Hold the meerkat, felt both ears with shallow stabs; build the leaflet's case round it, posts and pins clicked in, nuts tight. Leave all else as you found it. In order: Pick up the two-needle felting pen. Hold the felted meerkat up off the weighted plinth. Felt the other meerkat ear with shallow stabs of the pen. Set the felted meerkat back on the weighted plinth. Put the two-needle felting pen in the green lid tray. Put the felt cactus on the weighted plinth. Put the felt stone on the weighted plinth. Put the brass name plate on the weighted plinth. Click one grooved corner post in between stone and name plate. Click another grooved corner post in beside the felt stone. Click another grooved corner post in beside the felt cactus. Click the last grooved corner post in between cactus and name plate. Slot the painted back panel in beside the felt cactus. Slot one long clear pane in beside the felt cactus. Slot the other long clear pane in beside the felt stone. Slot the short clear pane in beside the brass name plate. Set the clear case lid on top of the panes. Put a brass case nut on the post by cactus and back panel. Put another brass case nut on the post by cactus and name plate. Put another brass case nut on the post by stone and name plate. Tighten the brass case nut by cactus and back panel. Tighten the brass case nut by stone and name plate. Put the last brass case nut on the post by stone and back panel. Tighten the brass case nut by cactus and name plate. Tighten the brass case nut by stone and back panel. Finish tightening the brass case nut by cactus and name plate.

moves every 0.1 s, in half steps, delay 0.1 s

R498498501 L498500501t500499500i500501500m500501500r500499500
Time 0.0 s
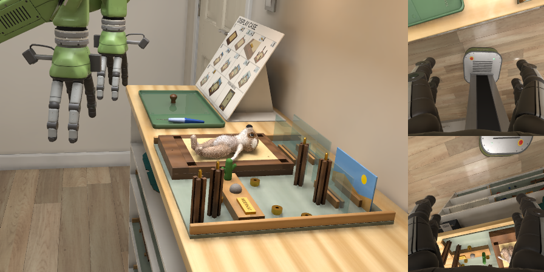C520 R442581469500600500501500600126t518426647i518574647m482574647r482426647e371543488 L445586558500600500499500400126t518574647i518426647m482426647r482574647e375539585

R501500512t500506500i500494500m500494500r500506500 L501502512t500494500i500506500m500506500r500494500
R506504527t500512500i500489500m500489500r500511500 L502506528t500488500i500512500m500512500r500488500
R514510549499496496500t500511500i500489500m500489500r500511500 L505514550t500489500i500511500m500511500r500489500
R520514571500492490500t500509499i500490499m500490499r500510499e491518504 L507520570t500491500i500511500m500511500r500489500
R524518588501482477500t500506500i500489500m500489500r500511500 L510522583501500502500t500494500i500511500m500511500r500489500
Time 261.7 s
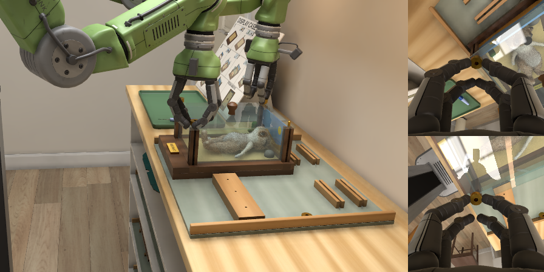C520 R499581484499600494599500484015t518485647i518516647m482507643r482490645e443542441 L538581543495600502459500409014t519515646i518485646m482494644r482506643e464522539

Ri500490497m500499500 Lt499490496i501515494m500506497r500494497
L499498498t499491496i501513495m500504498r500496498
Rt500507497i500488496m500498500r500502499 Lt500492497i501511496m500503499r500497499
Rt500508497 Lt500493497m500503499r500498499
Rm500498499r500502499
L497498499i501511496m500503499
Rt500504499i500494498m500499500r500501500 Lt500496498i500506498m500501499r500498499
R497498499500502500500t500501500i500499500m500500501r500500501 L497496499500502500500t500499500i500501500m500501500r500499500
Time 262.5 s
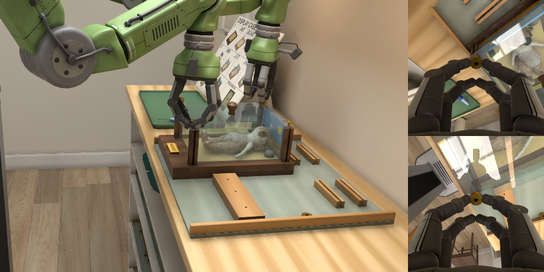C520 R499581484499600494599500484015t518485647i518516647m482506643r482492643e443542441 L538581543495600502459500409015t518516646i518485647m482494644r482507644e464522539

R497496499t500499500i500501500m500501500r500499500 L497494499500504500500t500501500i500499500m500499500r500501500
R497496499500504500500t500499500i500502500m500502500r500498500 L497496499500504500500t500501500i500499500m500498500r500502500
R500496500500482500500t500498500i500502500m500503500r500497500 L498496497500482500500t500502500i500498500m500498500r500502500
R507496500500436500500t500497499i500502499m500504500r500497500 L495496489500436500500t500503500i500498500m500497500r500503500
R513496501500402500500t500496499i500504499m500509501r500493501 L494496485500402500500t500505500i500496499m500491501r500509501
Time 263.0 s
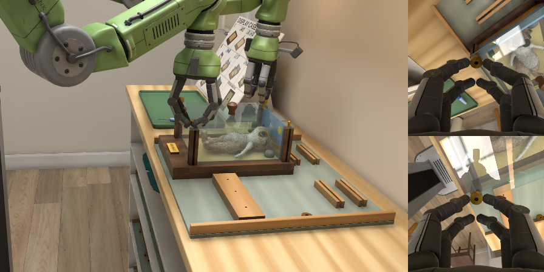C520 R499581484499600494600500495020t518483647i518519647m482508644r482489644e443542441 L538580542495600502469500405020t518518647i518482647m482491644r482509644e464522539

R514498503500392500500i500503500m500510502r500492502 L497498485500390500500t500503500m500490502r500510502
R513498505502392499500t500498500m500509502r500493502 L501498484502388499500i500498500m500491502r500509502
R511498509500392500500m500506502r500495502e500484500 L506498484502388499500m500494501
R508498512500390500500r500497501e500482500 L508498487500388500500m500497501r500503501
R506498515500390500500e500486500 L509498489500388500500r500502501
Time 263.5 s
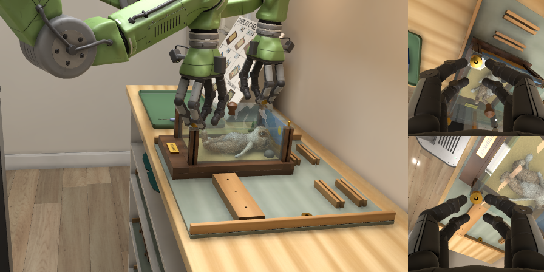C520 R503580486504600496556501583027t518479646i518522647m482520646r482480646e443538441 L539580538496600497567501426027t518522647i518479647m482480646r482520646e464526538

R501500516500390500500m500501500e500486500 L512498492500388500500m500499500
R497500517500390500500r500499500 L514498495500388500500r500501500
R496498515500390500500 L514498500502388499500
R493498515500390500500 L514498503502388499500
R489498512501392502500 L513500505499390498500
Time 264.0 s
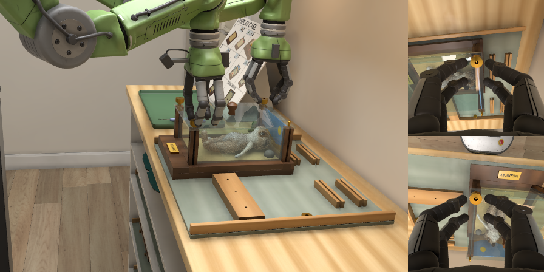C520 R504580490505600502456501590027t518479646i518522647m482521646r482479647e443534441 L543580537501600496597500523027t518522647i518479647m482479646r482521647e466531538

R486498512501392502500 L513498508499388498500
R484500509500390500500 L508498512500388500500
R482500505500390500500e495478496 L507498514500388500500
R481500501500390500500e495478496 L503498515500388500500
R482498498500390500500e495490496 L500498517502388499500e504504502
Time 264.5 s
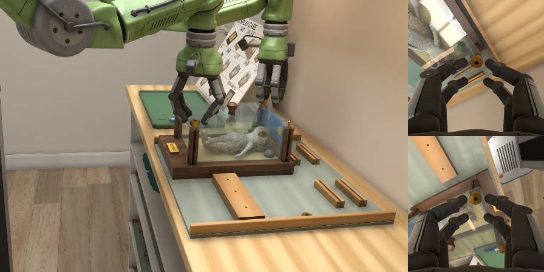C520 R500580493500600504400500507027t518479646i518522647m482521646r482479647e442530440 L546580540505600498527500596027t518522647i518479647m482479646r482521647e468534539

R482498495500390500500e498498497 L497500517500388500500e501504502
R483498492501390502500e498498497 L493498515500390500500e502504503
R486500490501390502500 L490498514500388500500e503508501
R488500486500390500500e499502498 L489498512500388500500e503502501
R490498485500390500500 L485498510500388500500
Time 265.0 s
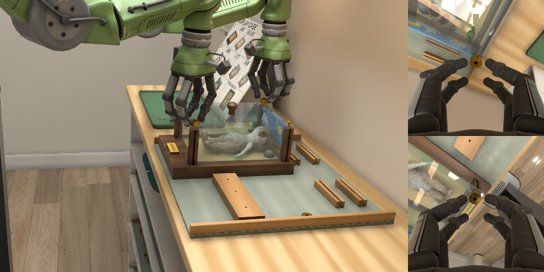C520 R496580491495600503444499417027t518479646i518522647m482521646r482479647e441527439 L545580544504600504429500571027t518522647i518479647m482479646r482521647e468536539

R494498485500390500500e499502498 L482498505500388500500e500500500
R498500482500390500500 L481500504500388500500
R501502484500390500500e500504500 L481502501500390500500e498502501
R504504485500390500500 L482504495501388502500
R508504487500390500500 L484504491501388502500
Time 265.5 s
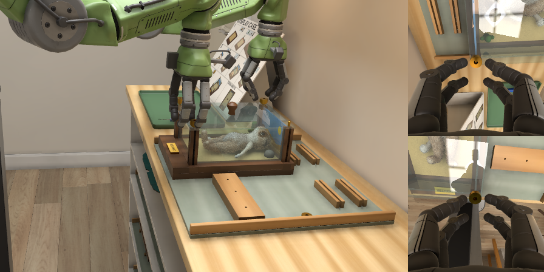C520 R496581486496600497544500410027t518479646i518522647m482521646r482479647e440528438 L541580545498600505404500472027t518522647i518479647m482479646r482521647e467536539

R508502490500410500500 L487502492502410499500
R502500496500454500500 L492500496502454499500
L496500498500488500500
L497498499
hold
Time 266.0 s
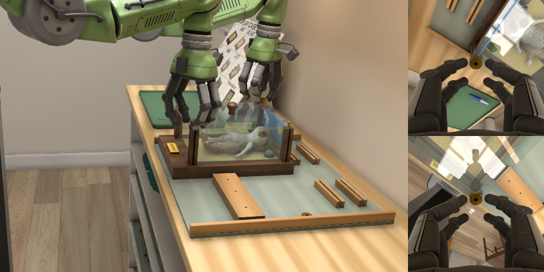C520 R497581485497600495583500444027t518479646i518522647m482521646r482479647e440525438 L539581544496600504431500428027t518522647i518479647m482479646r482521647e467538539

R497500499500502500500t500504500i500495500m500495500r500505500 L498498501500504500500t500495500i500506500m500504500r500495500
R497498499500506500500 L499500503499508498500
R498498501500510500500t500504500i500494500r500505500e504508502 L499500503499510498500t500495500i500506500m500504500r500495500
R498498501500512500500t500504500i500495500m500496500r500504500e504512502 L498500501500510500500t500496500i500501499m500504500r500496500
R495498503500532500500t500507498i500488496m500489496r500511496 L501498502500530500500t500495498i500508497m500506498r500493498
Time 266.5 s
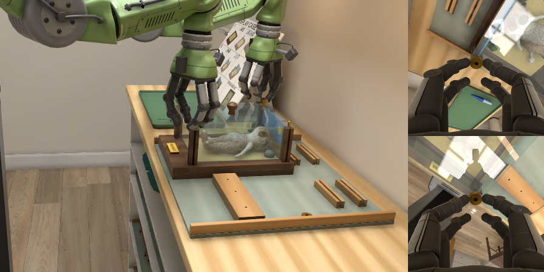C520 R497581485497600495579500439018t518483646i518517647m482517646r482484647e440526438 L539581544497600504427500432018t518517647i518483647m482483646r482516647e466538539

R490500507500574500500t500518492i500473486m500474487r500526487 L506498505500570500500t500483492i500527487m500523489r500476488
R489500512500604500500t500525486i500465478m500468480r500532480 L510498508500598500500t500473485i500540476m500534479r500465478
R491498516500616500500t501521490i500471484m500480489r500520489 L513498505500608500500t500477488i500535480m500524486r500476485
R495498518500618500500i500472486m500482491r500518491 L514498500500610500500t500478490i500533483m500520490r500481490
R498498518500616500500t501519492i500473487m500483492r500517492 L513498498499610498500t500480491i500531484m500518491r500483491
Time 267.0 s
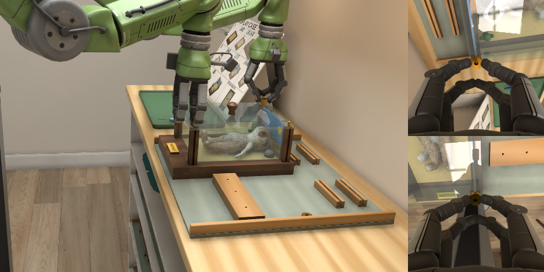C520 R495581488494600500498500400013t518485646i518514646m482505642r482495642e441533439 L542581546500600505401500513013t519514646i518485646m482494642r482504642e467537539

R501498516499616498500t500518492i500474488m500484492r500516492 L513498494499610498500t500481491i500529485m500516492r500484492
R507498514499616498500t500517493i500476489m500486493r500514493 L510498490500610500500t500483492i500527487m500514493r500486493
R511498512500616500500t500515493i500478490m500488494r500512494 L508498487500610500500t500484493i500525488m500512494r500488494
R511498509500616500500t500514494i500480491m500490495r500510495 L507498485500610500500t500485494i500524490m500510495r500489495
R513498505499616498500t500512495i500482492m500492496r500509496 L503496483502610499500t500486494i500522490m500509496r500490495
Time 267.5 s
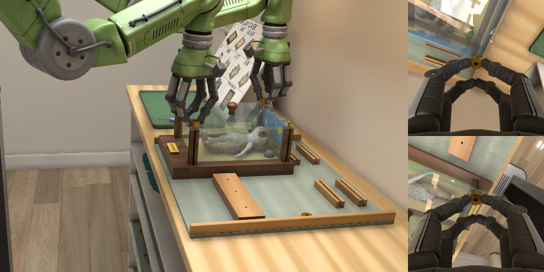C520 R498581492497600505410499457014t518485646i518515646m482505643r482494643e443540441 L546581543504600502462500592014t519515646i518485646m482494642r482505642e468534539

R516498501499616498500i500483493m500493497r500508497 L499498484499608498500t499487495i500521491r500491496
R515498497500616500500t500511496i500484493r500507497 L496498483499608498500t499488495i500520492m500507497r500492497
R514498495500616500500i500484494m500494498 L491498484500610500500i500519492m500506497r500493497
R513498491500618500500t500510496i500485494r500506497e506508505 L490498485500610500500t500489496i500518493m500505498r500494498
R511498488500616500500i500486495m500495498r500505498e501496502 L487498487500610500500t500490496i500517493r500495498e500492500
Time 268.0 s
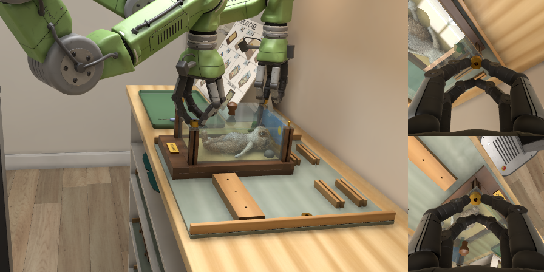C520 R502581492502600504415500552014t518485646i518515646m482506643r482494643e445545443 L546581539504600497551500586014t518515646i518485647m482493643r482505643e467533539

R507498485499616498500t501509496i500487495m500496498r500504498e500494500 L483498490502610499500i500516493m500504498r500496498
R503498483499616498500t501508497i500488496m500497499r500503499 L483498492500610500500t500491496i500515494m500503498r500497498
R500498483500618500500i500489496m500498499r500502499 L482498495500610500500t500491497i500514495m500503499
R498498482500618500500t500507497 L481498501500610500500
R493498483500616500500i500489496m500499499r500501499 L481498504500610500500t500489496i500516493m500505498r500495498
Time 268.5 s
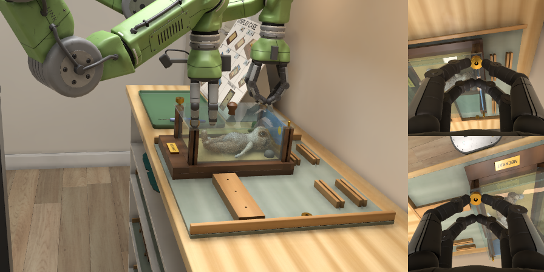C520 R504581487505600499520500598015t518485646i518516647m482507644r482493644e445547443 L541581537499600495599500488015t518516647i518485647m482493643r482506643e465529538

R490498485500614500500i500490496 L482498505499610498500i500516494
R487500487500616500500i500489495m500498499r500502499 L484498509499610498500t500490496i500515494m500504498r500497498
R483498490500616500500t500509497i500487495m500496499r500504499 L486498512500610500500t500491496i500514495m500503499r500497499
R482498491500616500500t500510496i500485494m500494497r500506497 L487498513500610500500i500513495m500502499r500498499
R481498496500616500500i500484494m500494497r500507497 L491498516500608500500
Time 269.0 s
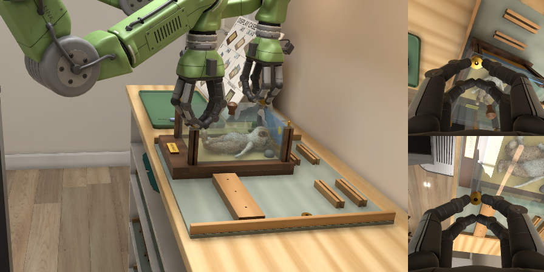C520 R501581484502600495593500537015t518485646i518515647m482507643r482493644e444546442 L538581539495600497549500413015t518516646i518485647m482493643r482506643e464526538

R483498500500594500500i500485495m500495498r500505498 L496498515502610499500t500490496i500514494m500503498r500496498
R490498500500548500500t500509497i500486495m500496499 L499498516502610499500t500489496i500516494m500505498r500495498
Ri500487495r500504499 L502498513500588500500i500517493m500506498r500494498
Rt500508497m500497499r500503499 L502498506500546500500t500488496
Rt500507497i500489496m500498499r500502499 L498496501
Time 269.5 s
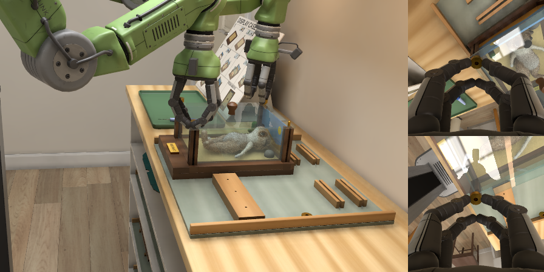C520 R499581484499600494599500483015t518485646i518515647m482506644r482494644e443544441 L538581543495600502461500408014t519516646i518485647m482493643r482506643e464522539

Rt500505498i500491497m500501500r500500499 Lt500489496i501515494m500504498r500496498
Ri500492497r500499500 Lt499491496i501513495m500502499r500498499
Rt500503499i500496498 Lt500495498i500507497m500501499r500499499
R497498499500502500500t500501500i500499500m500499500r500501500 L497496499500502500500t500499500i500501500m500501500r500499500
R497496499500504500500t500499500i500501500m500499500r500500501 L497496499500504500500t500501500i500499500m500499500r500501500
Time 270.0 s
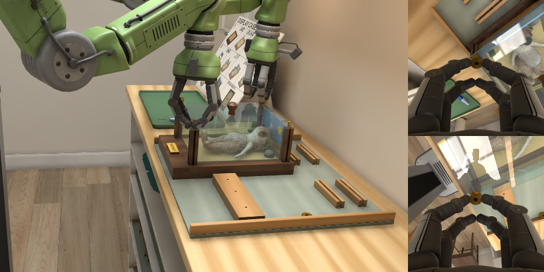C520 R499581484499600495599500483016t518484647i518516647m482508644r482492644e443544441 L538581543495600502459500409015t519516647i518485647m482493643r482506643e463521539

R497496499500504500500t500499500i500501500m500501500r500499500 L498496501500504500500t500501500i500499500m500499500r500501500
R500496500500480500500t500498500i500502500m500502500r500498500 L498496497500482500500t500502500i500499500m500498500r500502500
R507496500500434500500t500497500i500502500m500503500r500497500 L495496489499434498500t500502500i500498500m500497500r500503500
R514496500500400500500t500496499i500504499m500509501r500491501 L494496485500398500500t500505499i500495499m500492501r500510501
R514498503500390500500t500497500m500510502r500490502 L496496483500386500500t500503499m500491502r500511502
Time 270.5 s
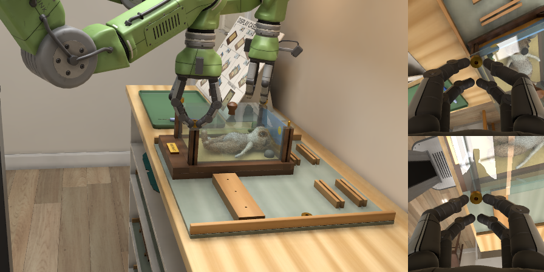C520 R500580484500600494599500514022t518481647i518519647m482510644r482490644e443542441 L537580542495600500489500401021t519519647i518482647m482490643r482509643e463522539

R512498507500388500500m500509502r500491502 L503496483500384500500m500491503r500509503
R511498512502386499500i500501500m500506501 L506498484500384500500i500499500r500506502
R509498513500386500500r500497501 L508498487500386500500
R506498515500388500500 L510500490500386500500m500498500
R501498516501388502500m500501501 L513500494500384500500
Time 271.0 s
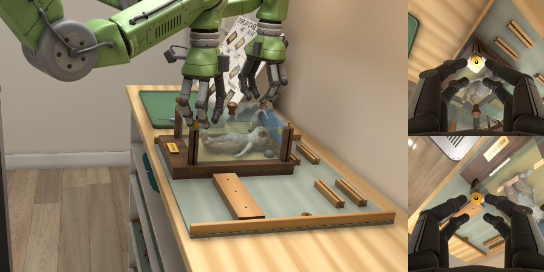C520 R504580487505600498535501594027t518478647i518522646m482521646r482480647e443540441 L539580537497600496583500444027t519522646i518478646m482480646r482520646e464527538

R497500517500388500500r500499500 L514498495500384500500m500499500r500501500
R494500516500388500500 L514498500500384500500
R491498516500386500500 L515498504500384500500
R486498512500388500500 L515498507500384500500
R485498510503388501500 L511500509500384500500
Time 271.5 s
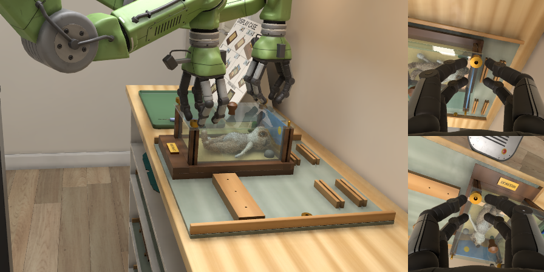C520 R503580491504600503434501575027t518478647i518522646m482521647r482479647e443536441 L544580537502600495587500549027t519522646i518478646m482479646r482521646e466531538

R483500507501388502500 L508498512500386500500
R482500505500388500500 L506498515500386500500
R481498501502386499500 L501498516500384500500
R481498496500386500500 L499498516500384500500
R483500492500388500500 L494500516500386500500
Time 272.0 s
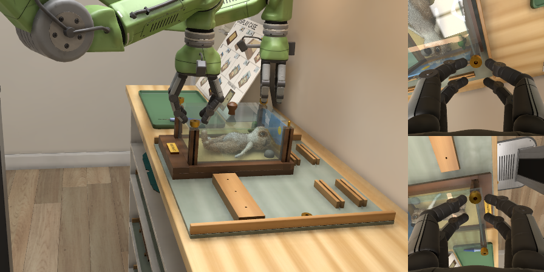C520 R498580492498600504406500467027t518478647i518522646m482521647r482479647e442530440 L546580542505600500485500599027t519522646i518478646m482479646r482521646e468534539

R484502491500388500500e496490498 L491502516500386500500
R487502487500388500500 L489502512500386500500
R490502485500386500500e496502498 L485502510500384500500e499500498
R494502487500408500500e500508500 L486502507500406500500e497496499
R495502493500454500500e501506502 L491502504500452500500e500500500
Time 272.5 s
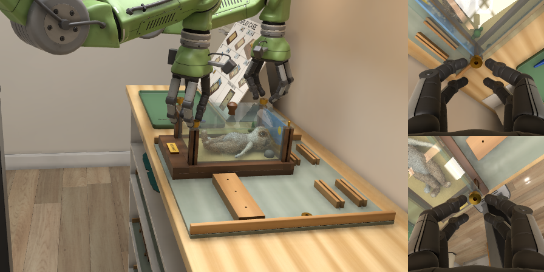C520 R495581489495600501471500404027t518478647i518522646m482521647r482479647e441529439 L544581545502600504410500544027t519522646i518478646m482479646r482521646e467536539

Le503500498
hold
hold
R498500501500504500500t501506500i500495500m500494500r500505500 L499500498500504500500t500496500i500504500m500505500r500495500
R499500503501508502500i500490500 L501500497500508500500t500490500i500510500m500510500r500490500
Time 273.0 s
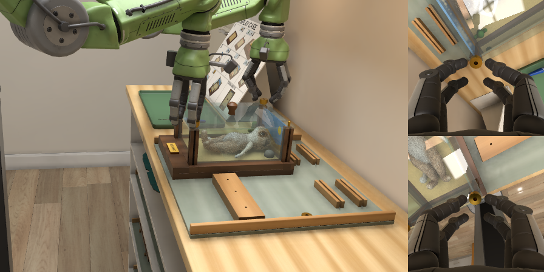C520 R495581489495600500482500402025t518480647i518521647m482520647r482480647e441530439 L543581545502600505406500534026t519521646i518479646m482480646r482521646e467536539

R499498503501508502500t500506500i500495500m500494500r500505500 L499500498500510500500t500496499i500507498m500507498r500493498
R498498501502510499500t500506500i500495500m500494500r500505500 L499498498502510499500t500485494i500523490m500523490r500477490
R498498501501516497500t500501500i500500499r500505500 L500498500502516499500t500473485i500538476m500536477r500464477
R499498503500522500500t500514493i500480491m500482491r500518492 L502498499500522500500t500466478i500546465m500539469r500461469
R499500503500528500500t500525486i500464480m500468480r500532481 L501498497500526500500i500545467m500535473r500465473
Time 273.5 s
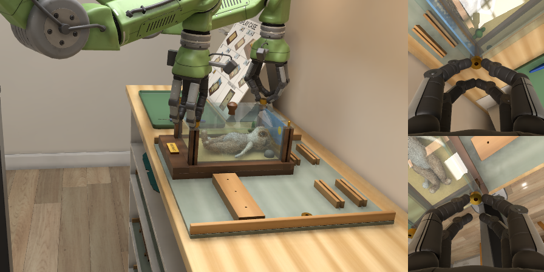C520 R495581490495600502471500404017t518484648i518517647m482512647r482487647e441530439 L544581545502600505410500544013t519514645i518486645m482495642r482505641e467536539

R501500504500532500500t500527485i500462478m500470480r500530480 L502496496500532500500t499466479i500546466m500536473r500464473
R501498504500534500500t500525487i500465480m500477485r500523485 L502496496500536500500i500547466
R501498504500534500500t500524488i500466481m500478487r500522487 L502496496500536500500
R499498503500534500500 L502496496500534500500
R501498504500540500500t500523488 L502496496500538500500
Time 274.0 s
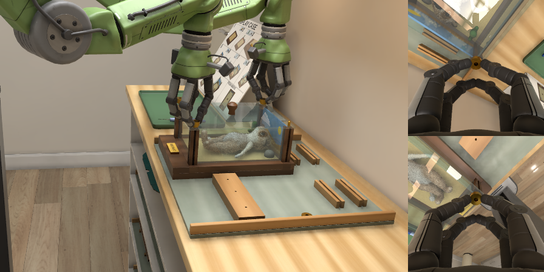C520 R496581491495600503443500418013t518486646i518515646m482504642r482494643e441532440 L545581544504600504429500570012t518514645i518486645m482495642r482505642e467536539

R505498507499566498500 L504496492500564500500
R509498506499590498500 L505496487500592500500
R512498507500602500500 L504496485500602500500
R512498504500606500500 L500496483500604500500
R513498501500602500500 L496496483500604500500
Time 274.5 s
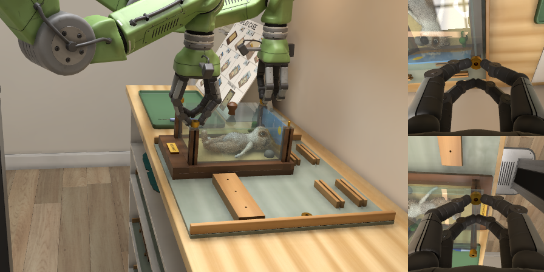C520 R499581493499600505401500489013t518486646i518515646m482504642r482494643e443538441 L546581541505600500505500600012t518514645i518486645m482495642r482505642e467534539

R513498498500596500500 L494496485500600500500
R511498495500590500500 L491496487500594500500
R507498493500584500500 L490496490500586500500
R507498493500576500500 L489496491500578500500
R504498492498570501500 L488496493500572500500
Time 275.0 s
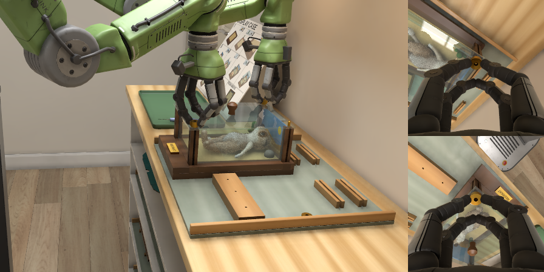C520 R503581492503600504425500566013t518486646i518515646m482504642r482494643e444543442 L545581538504600496579500561012t518514645i518486645m482495642r482505642e466532538

R503498493498564501500 L489496495500566500500
R502498492500558500500 L489496495500562500500
R500496493500552500500e501506502 L489496495500556500500e499484498
R500498493500546500500 L489496498500548500500
R499498496500534500500 L492496498502536499500
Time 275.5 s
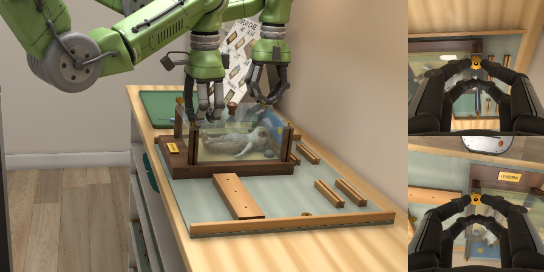C520 R504581490505600502466500594013t518486646i518515646m482504642r482494643e445544442 L543581537501600494599500514012t518514645i518486645m482495642r482505642e465530538

R498496497500522500500 L494496499502522499500
R498498497500516500500 L494496499500516500500
R498498497500514500500 L494496499500516500500
R496498498500514500500 L496496501500516500500
R496498498500518500500i499467482 L494496499502518499500
